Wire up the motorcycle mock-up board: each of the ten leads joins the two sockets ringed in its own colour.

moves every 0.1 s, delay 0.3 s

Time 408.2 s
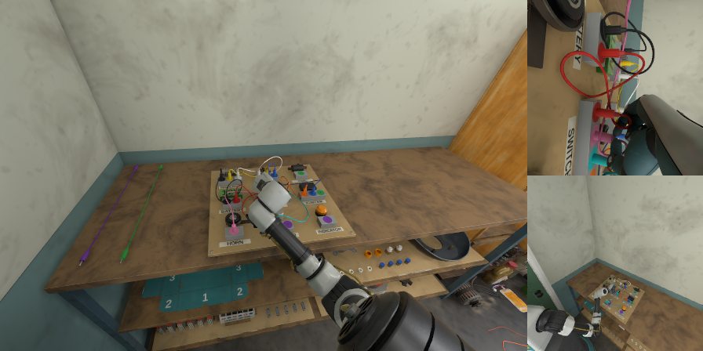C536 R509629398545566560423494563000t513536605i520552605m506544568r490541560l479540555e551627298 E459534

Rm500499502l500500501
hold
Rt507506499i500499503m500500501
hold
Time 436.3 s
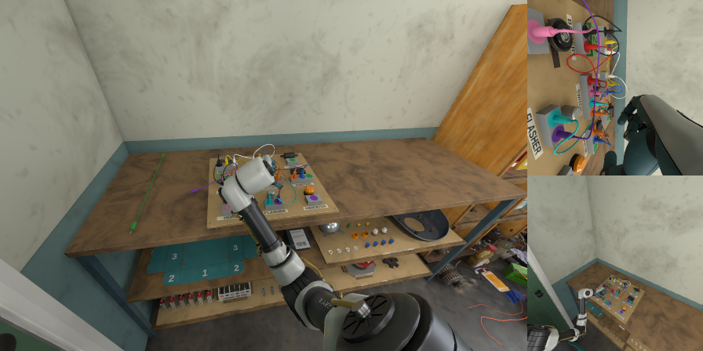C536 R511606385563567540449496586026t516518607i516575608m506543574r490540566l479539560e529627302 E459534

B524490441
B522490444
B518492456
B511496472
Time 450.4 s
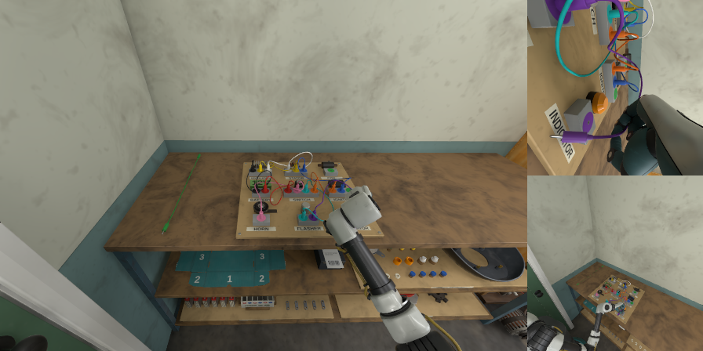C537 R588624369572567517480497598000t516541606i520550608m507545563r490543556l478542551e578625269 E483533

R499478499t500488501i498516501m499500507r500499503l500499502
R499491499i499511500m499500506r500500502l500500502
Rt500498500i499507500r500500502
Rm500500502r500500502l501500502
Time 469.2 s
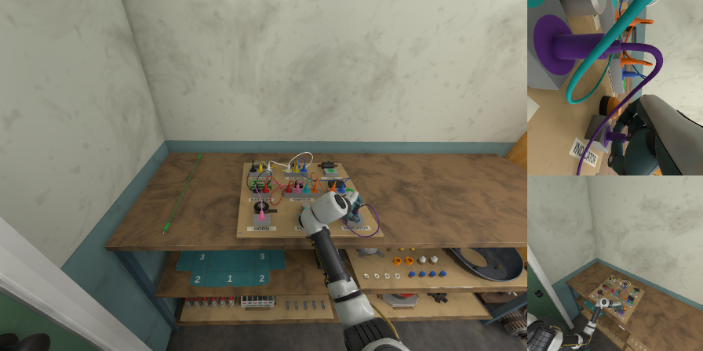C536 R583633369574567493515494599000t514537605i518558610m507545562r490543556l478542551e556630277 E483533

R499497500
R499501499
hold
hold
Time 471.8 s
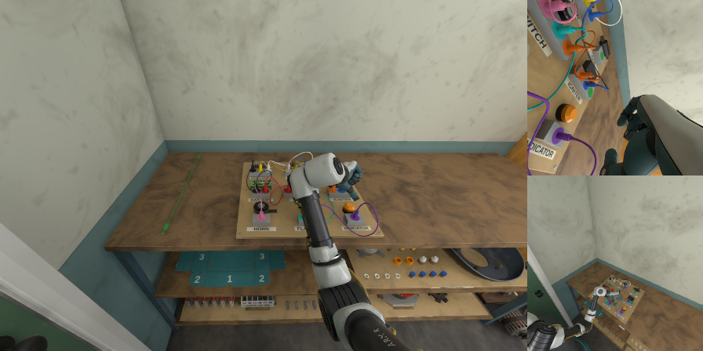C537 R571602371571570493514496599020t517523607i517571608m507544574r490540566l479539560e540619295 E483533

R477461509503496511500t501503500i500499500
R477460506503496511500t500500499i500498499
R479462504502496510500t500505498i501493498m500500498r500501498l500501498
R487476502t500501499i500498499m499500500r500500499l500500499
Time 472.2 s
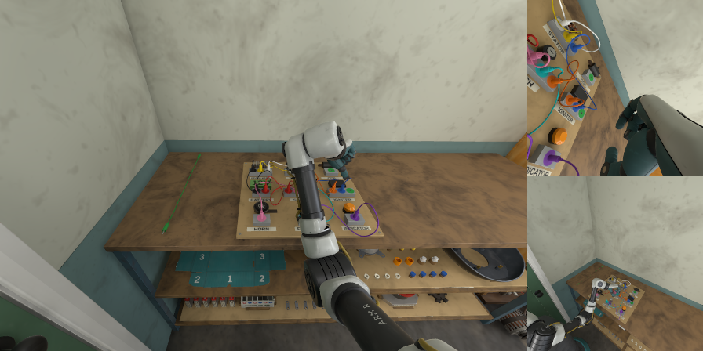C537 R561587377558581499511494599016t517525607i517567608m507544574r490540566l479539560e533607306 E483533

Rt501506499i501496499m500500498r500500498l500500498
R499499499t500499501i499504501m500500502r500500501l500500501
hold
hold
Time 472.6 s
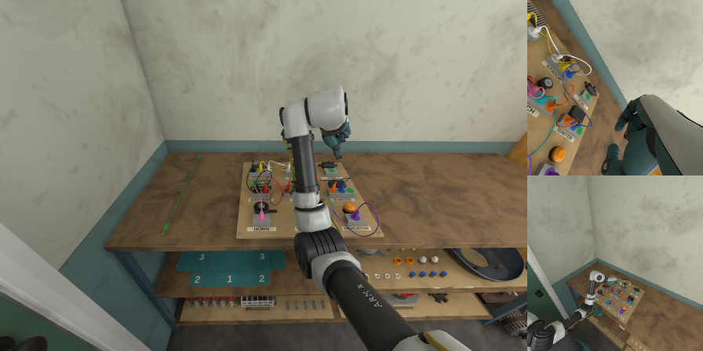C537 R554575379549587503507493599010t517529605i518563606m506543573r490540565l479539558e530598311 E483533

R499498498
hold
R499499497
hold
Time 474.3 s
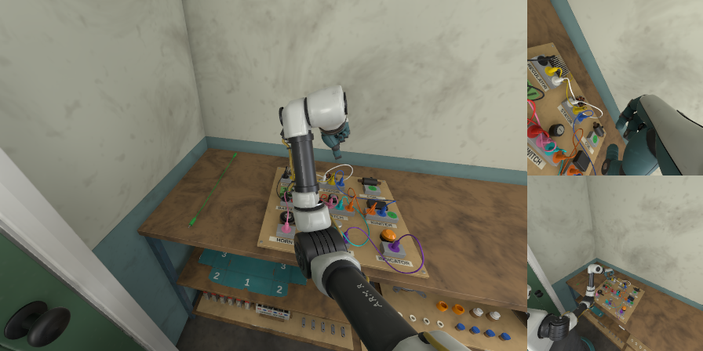C537 R554576379549587503507493599013t517527606i517566607m506543575r490540566l479539560e529599311 E483533

B512479553
B509484542
B506489529
B503495514
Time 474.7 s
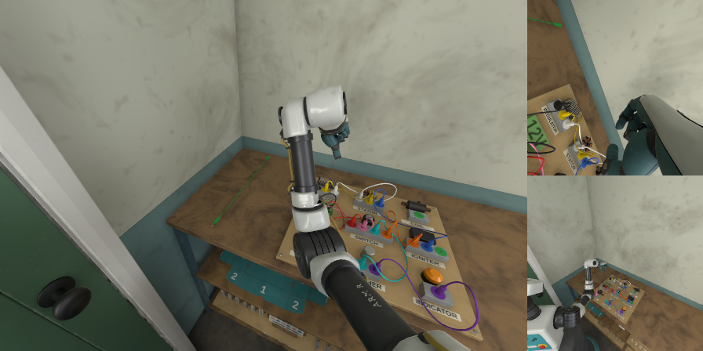C537 R553576379549587503507493599013t517527606i517567607m506543575r490540566l479539560e529599310 E483533

hold
hold
hold
hold
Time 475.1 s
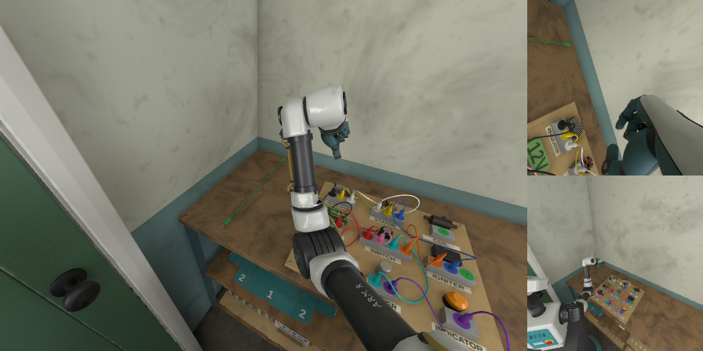C537 R553576378549587503507493599013t517527606i517567607m506543575r490540566l479539560e529599310 E483533

hold
hold
hold
hold
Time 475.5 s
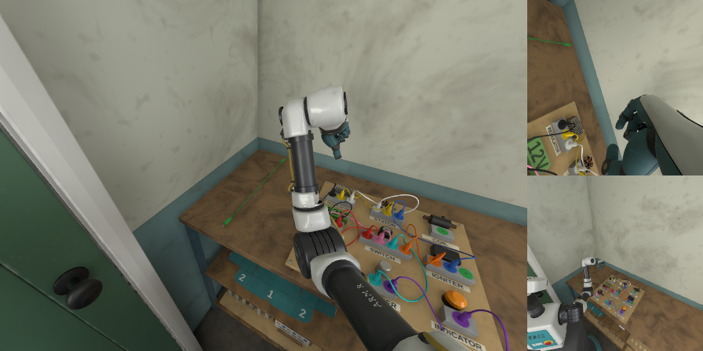C537 R554576379549587503507493599013t517527606i517567607m506543575r490540566l479539560e530599311 E483533

E496501
E477505
E448511
E425516
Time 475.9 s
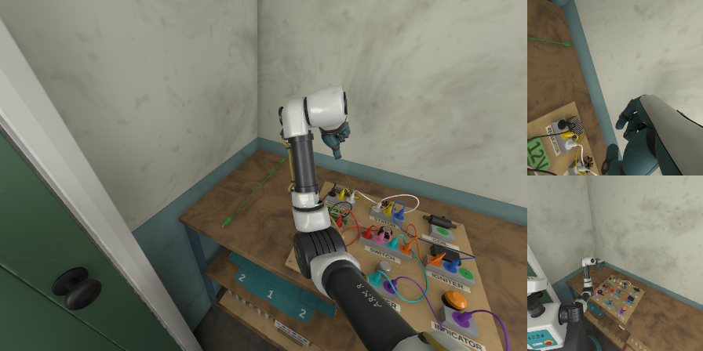C537 R553576379549587503507493599013t517527606i517567607m506543575r490540566l479539560e529599311 E483533

E420517
E438513
hold
hold
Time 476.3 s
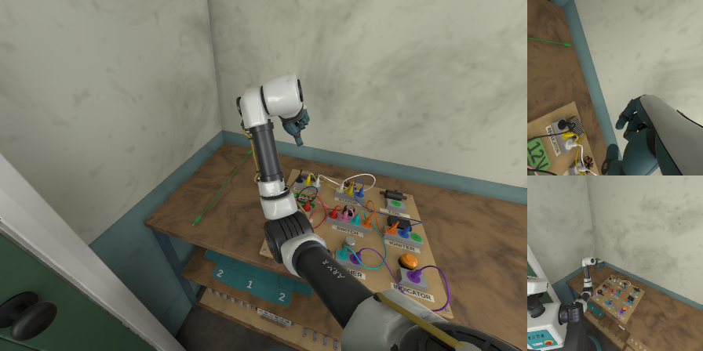C539 R512575389547587516481493598013t517527606i517567607m506543575r490540566l479539560e506598317 E468537

hold
hold
hold
hold
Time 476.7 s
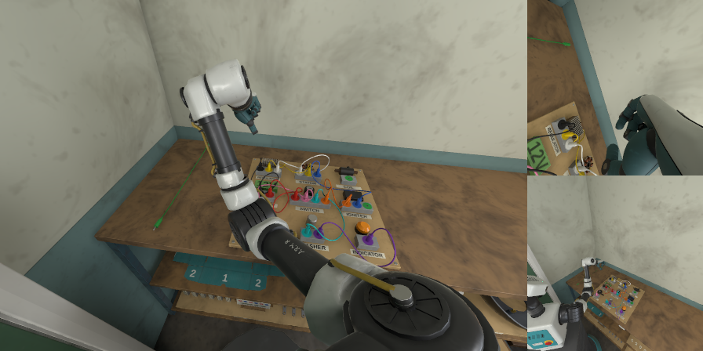C541 R492574389544587521469493595013t517527606i517567607m506543575r490540566l479539560e495597317 E461538

R497500499499499500500
R483507500496494502500
R468515500492489505500
R460519499490487506500
R460520497490487506500
R460520495490486506500
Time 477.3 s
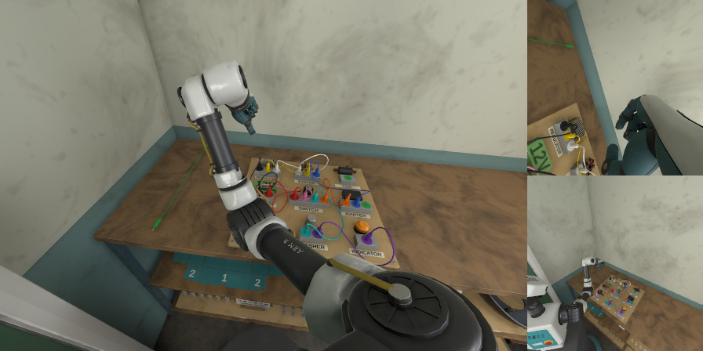C541 R487577390541589520464496593013t517527606i517567607m506543575r490540566l479539560e493597317 E461538

R461520494490486506500
R462521492490486506500
R463522490490486506500
R463523488491486506500
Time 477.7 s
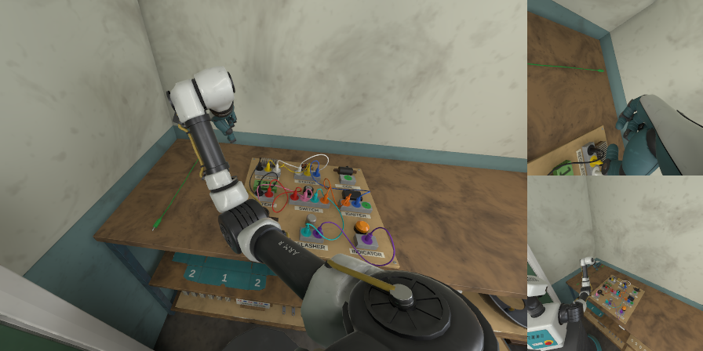C541 R470586389531594513446506584013t517527606i517567607m506543575r490540566l479539560e490596315 E461538

R464523486491486506500
R466525484490486507500
R467526482490486507500
R469527481490487507500
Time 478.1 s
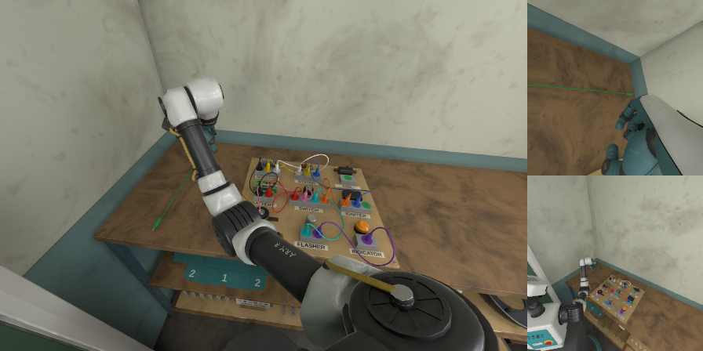C541 R453597385521598504429512570013t517527606i517567607m506543575r490540566l479539560e487596312 E461538

R471527480490487507500
R472527478490487508500
R473528476490487508500
R474528474491487508500
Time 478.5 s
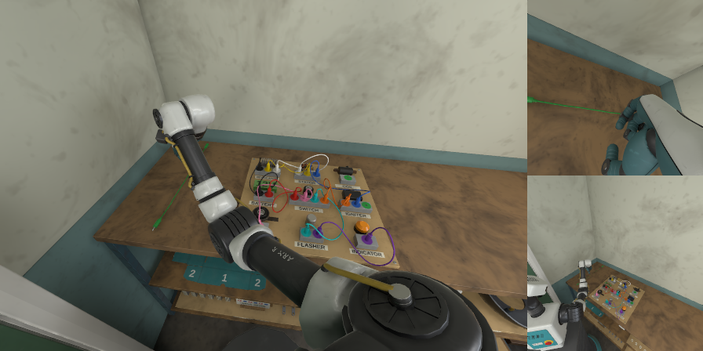C541 R439609377512599492416514552013t517527606i517567607m506543575r490540566l479539560e486598310 E461538

R476528473490488508500
R477527472490488509500
R479526471490489509500
R482523472491490508500
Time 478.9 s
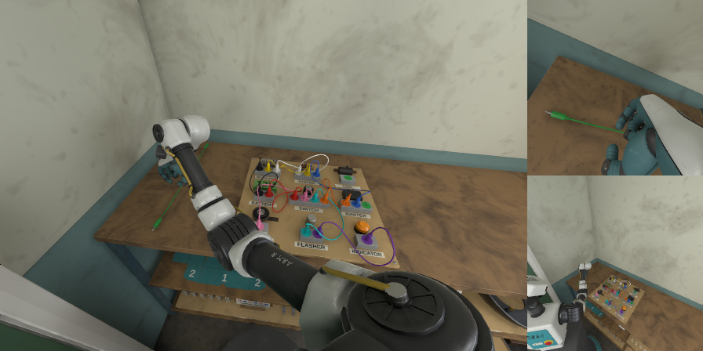C541 R427622366503598479406510532013t517527606i517567607m506543575r490540566l479539560e486602307 E461538

R486519476493492507500
R492511485496495504500
R497502494
hold
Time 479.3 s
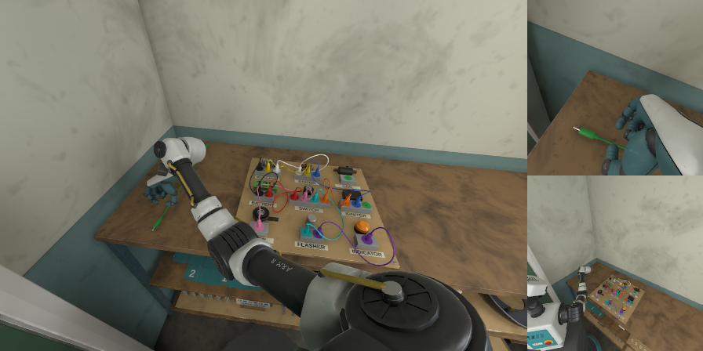C541 R419633354496594465401502516013t517527606i517567607m506543575r490540566l479539560e487605304 E461538

R500498499
hold
hold
hold
R500499499
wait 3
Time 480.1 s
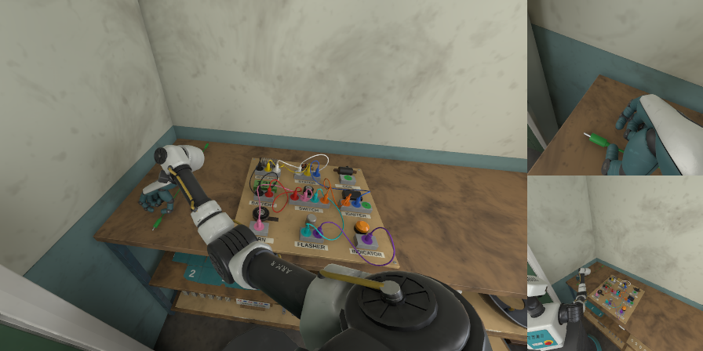C541 R417635352495593463401500513013t517527606i517567607m506543575r490540566l479539560e486605304 E461538

R500503490500502500500
R499509483499503501500
R499515486
R499516494500501500500
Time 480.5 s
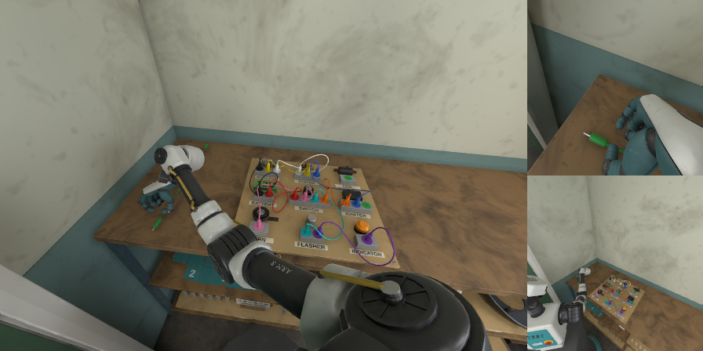C541 R417636351495593463401500514013t517527606i517567607m506543575r490540566l479539560e487607302 E461538

R500514498
R500510499
R500504499
hold
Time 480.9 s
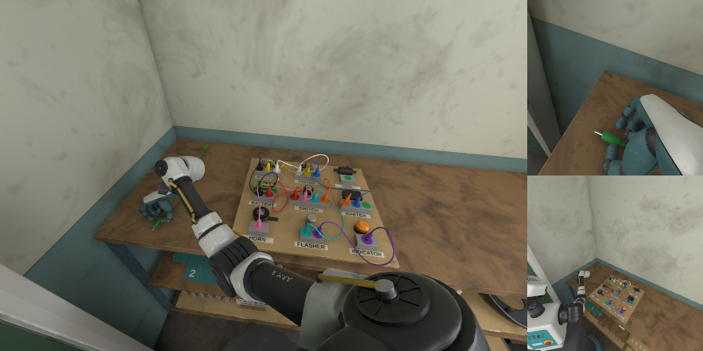C541 R417643348494592463401500516013t517527606i517567607m506543575r490540566l479539560e488611299 E461538

hold
Rt500504501i501496501
hold
Ri501495500
Rt499503500i500495500
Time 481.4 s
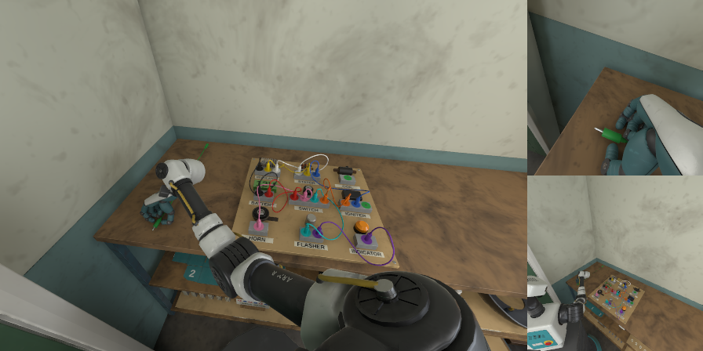C541 R417643348493593463401500516012t518528606i518566607m506543575r490540566l479539560e487611299 E461538

Ri500495500
Rt499498500i500495500
Ri500495500
Ri501495500
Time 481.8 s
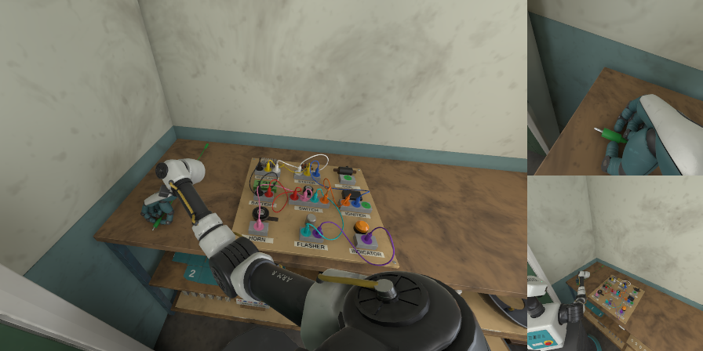C541 R416643348493593463401500516006t518531606i518560608m506543575r490540566l479539560e487611299 E461538

Rt500499501i500501500
Rt500505499i500497498m500500498r500500499l500500499
Rt501510496i502493495m500500497r500500497l500500497
Rt501513494i502489493m500500497l501500497
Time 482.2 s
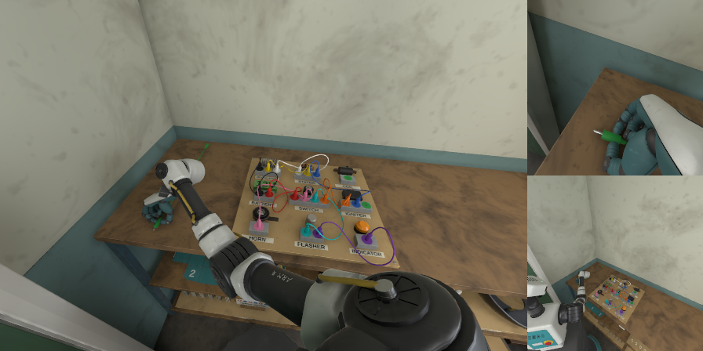C541 R416643348493593463401499516005t518530605i519555608m506543575r490540566l479539560e488611299 E461538

R500497498t501511495m500500497r500500497
R500491498t500512495i499487493m500500497r500500497l501501498
R499482498t501510495i496489494m500500497l501500498
R500471499t502505497i496493497m500500497r500500497l500500498
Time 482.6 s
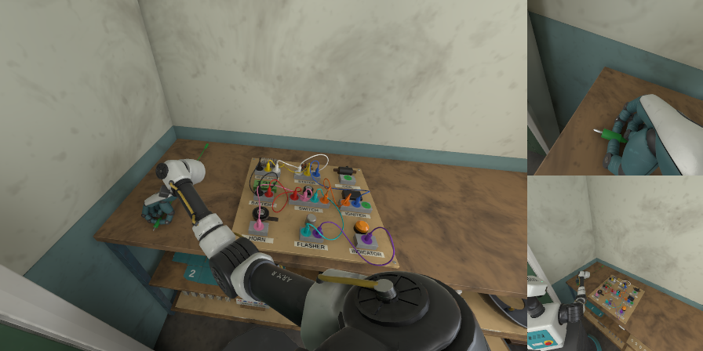C541 R417643348493593463401500516001t518534605i524556607m506544572r490540563l479539557e488611299 E461538

R501468507504500500500t503504497i497494497m500500497l500500498
R504469520512502500500m500500497r500501497l500500498
R506471530517503500500i501494497m500500497l500501498
R507471532519503500500m500500497r500501498l500501498
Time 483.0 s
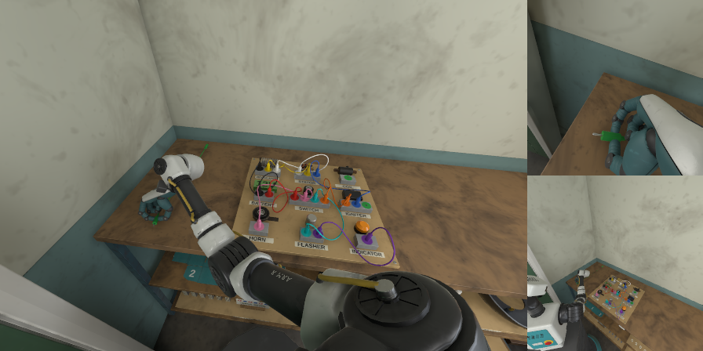C541 R417634349493593465401499516001t518534606i519556608m506544567r490540560l479540554e487609300 E461538

R507470532519503500500m500501498
R508469531519504500500r499501499l500501499
R510468529519504500500
R511466528519503499500
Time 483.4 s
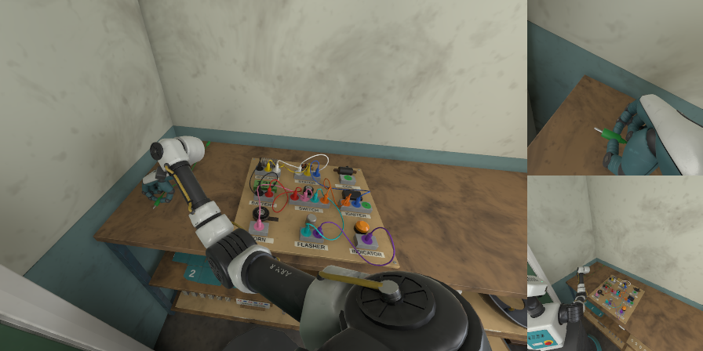C541 R419624362492599487402495520001t519534606i519556608m506544564r490541557l479541552e486605303 E461538

R512465527519502498500r500501499
R513463526519503498500
R515463523519503498500
R516460522519503497500
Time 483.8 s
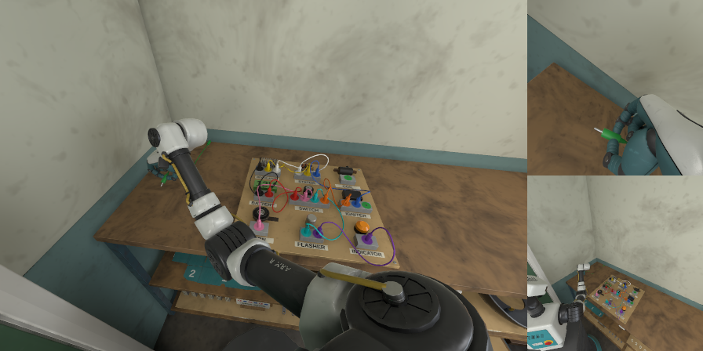C541 R424611376493599514403490522002t519534606i519556608m506545563r490542557l478542551e485602306 E461538

R518459520519502496500
R519457518519502496500
R521455516518503495500
R522454514518503495500
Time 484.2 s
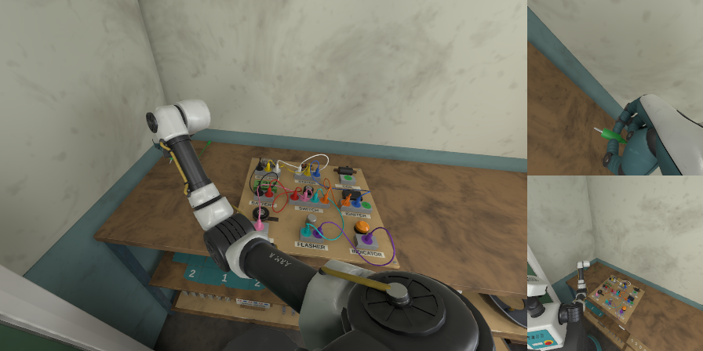C541 R430594388498591541404487523002t519534606i519556608m506545563r490543556l478542551e484598308 E461538

R523454511517503495500
R524453508516503494500
R525452505515504494500
R525453503514504494500
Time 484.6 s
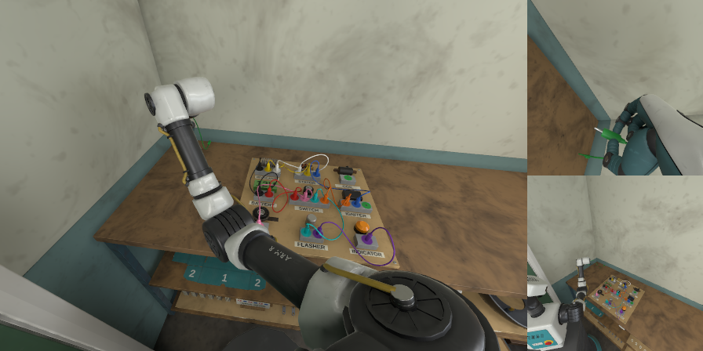C541 R440576396505577564404488523002t519534606i519556608m506545563r490543556l478542551e484594311 E461538

R526453501513504494500
R527454498512504494500
R529455495511504494500
R530454493510505495500
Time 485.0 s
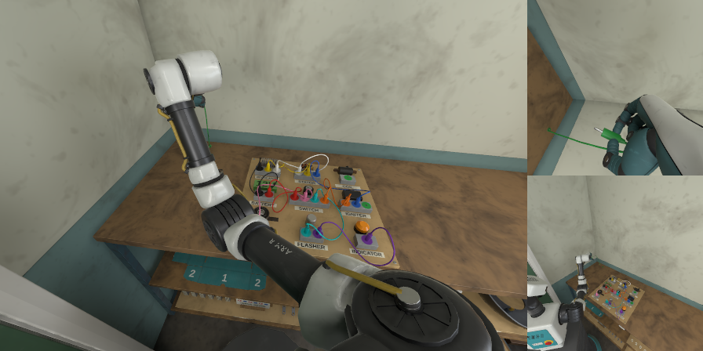C541 R451555399515561578404491526002t519534606i519556608m506545563r490543556l478542551e483588315 E461538

R530455491509505495500
R530456489508505495500
R531457487507505496500
R532458485507506497500
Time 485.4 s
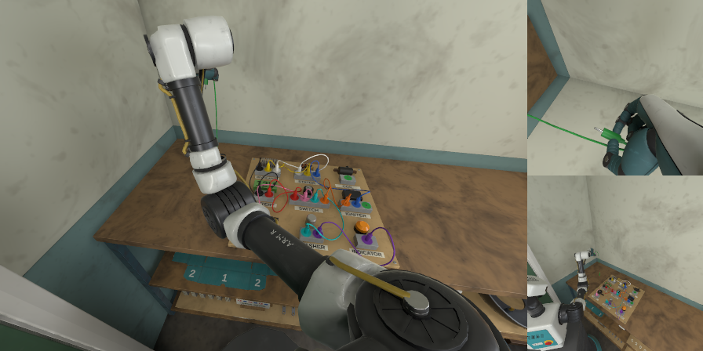C541 R465534397526545586405494532002t519534606i519556608m506545563r490543556l478542551e483581318 E461538

R533459483506506498500
R533461481505505498500
R534462480504505499500
R535463478503506500500
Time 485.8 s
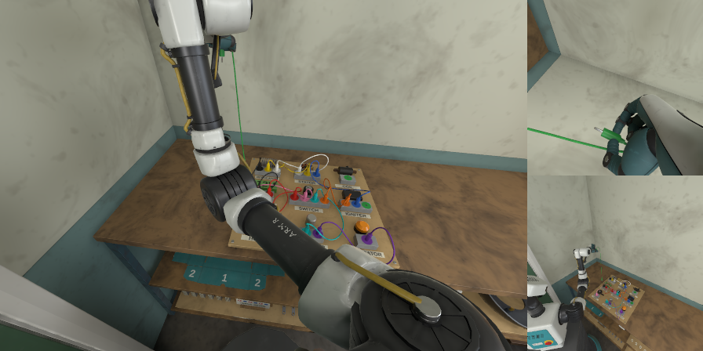C541 R480516392535535587408495539002t519534606i519556608m506545563r490543556l478542551e484571321 E461538

R536464477503506501500
R537465475503506501500
R529474480502505501500
R514486489
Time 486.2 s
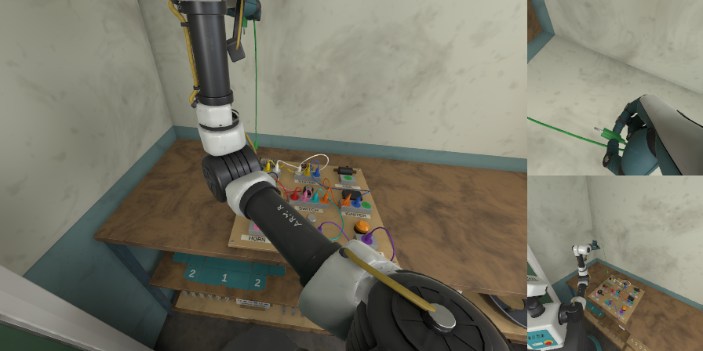C541 R493503385541531586411494545002t519534606i519556608m506545563r490543556l478542551e486559325 E461538

hold
hold
hold
hold
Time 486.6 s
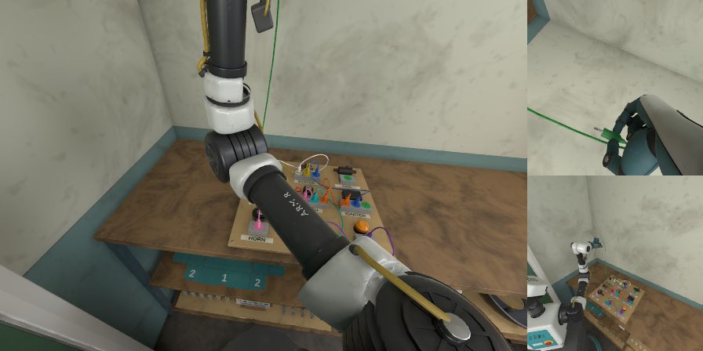C541 R503494379545529584413492549002t519534606i519556608m506545563r490543556l478542551e487553326 E461538

R500498497
hold
R499498497
hold
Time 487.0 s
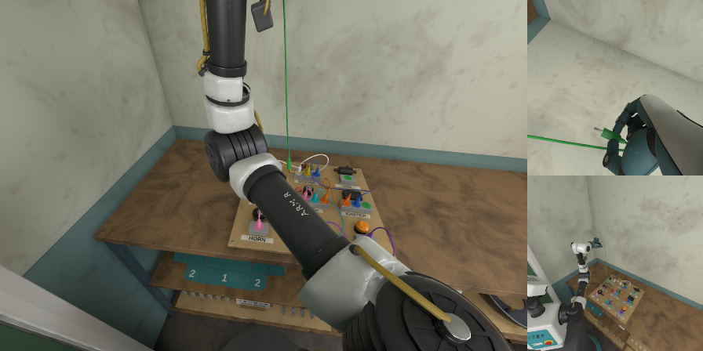C541 R503494379545529584413492549002t519534606i519556608m506545563r490543556l478542551e487553326 E461538

hold
hold
B500499497
B501497488
